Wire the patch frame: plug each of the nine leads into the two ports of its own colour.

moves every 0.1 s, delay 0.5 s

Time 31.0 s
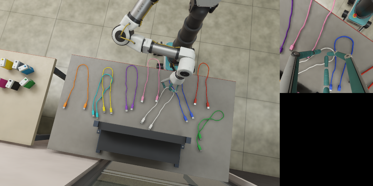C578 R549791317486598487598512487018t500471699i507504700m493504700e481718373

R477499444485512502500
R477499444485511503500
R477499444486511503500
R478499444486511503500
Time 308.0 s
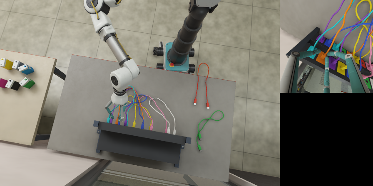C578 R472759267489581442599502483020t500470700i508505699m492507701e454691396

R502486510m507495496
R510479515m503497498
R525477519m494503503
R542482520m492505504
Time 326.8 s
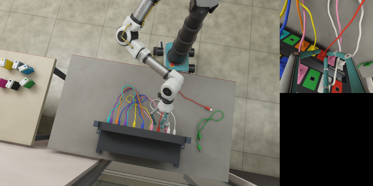C578 R534775262491581442598499483021t500470700i507504699m489505701e485723376

R545490516501481501500
R550506517501478501500
R550516516500476501500
R549523516500476501500
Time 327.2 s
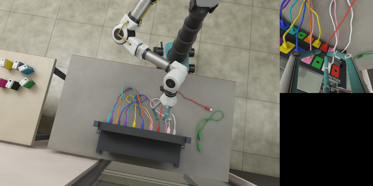C578 R536757266492581442599499485019t500470700i507504699m492505700e482718373

R548526516499476500500
R548528515500476500500
R548529515500476500500
R548529515500476501500
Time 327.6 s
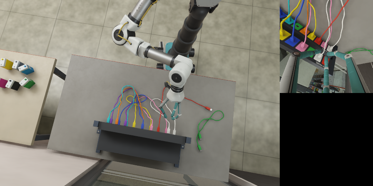C578 R550754270503581442600500505019t500470700i507504699m492505700e483718372

R547528514499476501500
R547528514499476500500
R547528514499475500500
R547528513500476500500
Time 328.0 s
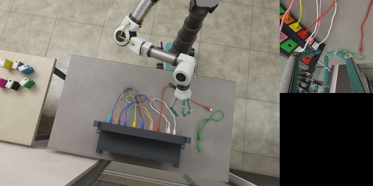C578 R566762275518581444595501531019t500470700i507504699m492505700e485721372

R547528513499476500500
R547528513499476500500
R547528512499476500500
R546528512500476500500
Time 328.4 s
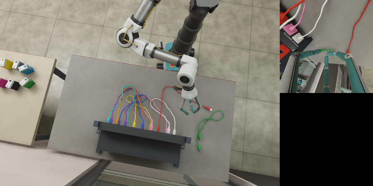C578 R582772280531581450583502555019t500470700i507504699m492505700e489723371

R541528510500479500500
R531527508500484500500
R520522506499490500500
hold
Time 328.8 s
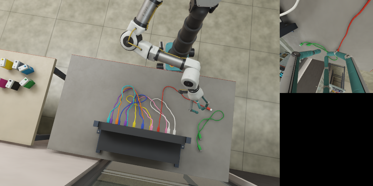C578 R598782285543581460565503576019t500470700i507504699m492505700e494724367

R505505503
hold
hold
hold
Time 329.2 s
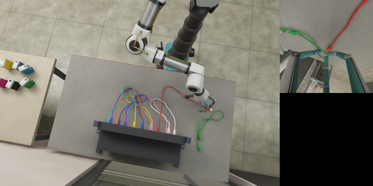C578 R611791288551581471547503588019t500470700i507504699m492505700e501724363

R502506502501500500500
R503513503
R503518503
R502518502
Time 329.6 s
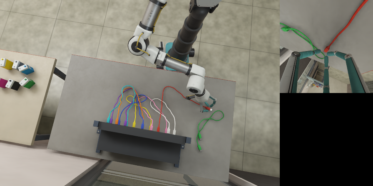C578 R613793289552581471544503590019t500470700i507504699m492505700e502725363

R502512501
hold
hold
hold
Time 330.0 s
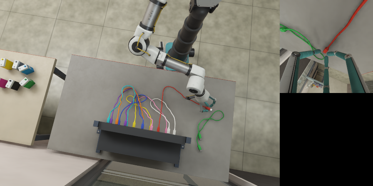C578 R613797289552581472544503590019t500470700i507504699m492505700e503726363

Rt500511500m508496496
Rt500517496
Rt500519495i490494495
Rt500519494i486491493m506495497
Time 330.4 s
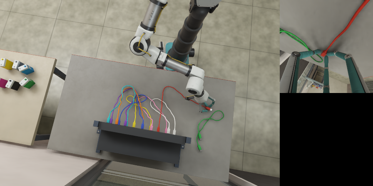C578 R613800289552581472544502590019t500470700i507504699m492505700e504727364

Rt500519494i485489493m509490495
Ri486487493m512485493
Ri488485492m511483492
Ri489483492m510481492
Rt500518493i489482492m509480492
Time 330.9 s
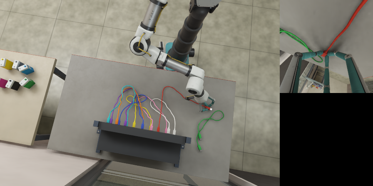C578 R613800289552581472544503590009t500482698i506505699m496505698e504727364

hold
hold
R500489501
R498478500500501500500
